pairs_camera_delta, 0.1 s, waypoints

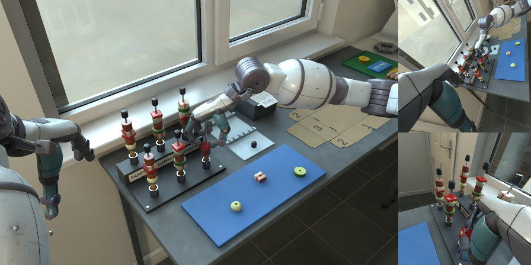R 19 42 1032, -5 94 33, -97 -12 21, 12, tips 24 34 134, 26 78 136, 9 56 78. L -242 87 639, 3 78 62, -15 62 -77, 119, tips 22 14 152, 30 -130 154, 6 -130 154. Base. Camera 1576, -3 -78 -62

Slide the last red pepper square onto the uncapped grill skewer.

R: position x=+0 y=-2 z=-1 rotation rx=-0.2 ry=+0.3 rz=-0.1 grip=+1 thumb thumb_x=+0 thumb_y=-1 thumb_z=+0 index index_x=+0 index_y=+1 index_z=+0 middle middle_x=+0 middle_y=+0 middle_z=+1 | L: position x=+0 y=+0 z=+1 rotation rx=+0.1 ry=-0.3 rz=-0.5 | base forward=+0 left=+0 turn_left=+0.0
